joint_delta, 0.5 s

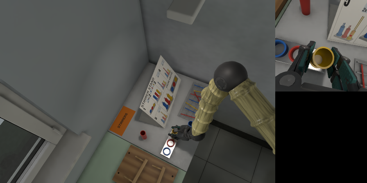R joints 112 26 4 116 -4 38 -24, 680 -340 77, 58 1 -82, 2 -100 0, 40. Torso joints 802. Base. Camera 528 32 1467, 33 -34 -88, -86 -49 -13

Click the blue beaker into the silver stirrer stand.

R530502488531501505498500 B500500500
